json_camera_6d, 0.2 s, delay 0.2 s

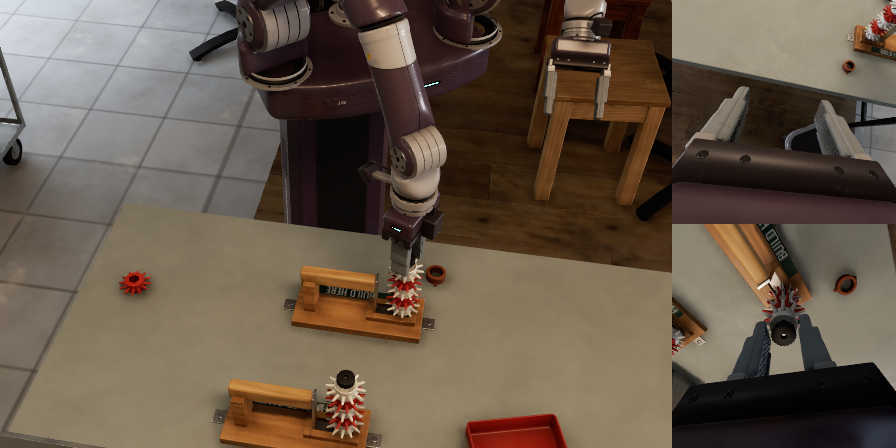R 113 54 1337, -1 70 71, 53 -60 60, 35. L 419 -201 1482, -11 99 3, -99 -11 9, 76. Base. Camera 2001, 1 -71 -71
{"right": {"position": [0.113, 0.054, 1.337], "rotation": [-0.849, -0.381, 0.367, 0.528, -0.600, 0.601], "gripper": 0.035}, "left": {"position": [0.419, -0.201, 1.482], "rotation": [-0.097, 0.024, -0.995, -0.990, -0.109, 0.094], "gripper": 0.076}, "base": [0.000, 0.000, 0.000]}

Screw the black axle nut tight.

{"right": {"position": [0.113, 0.055, 1.337], "rotation": [-0.940, 0.237, -0.244, -0.340, -0.670, 0.660], "gripper": 0.035}, "left": {"position": [0.419, -0.201, 1.482], "rotation": [-0.097, 0.024, -0.995, -0.990, -0.109, 0.094], "gripper": 0.076}, "base": [0.000, 0.000, 0.000]}
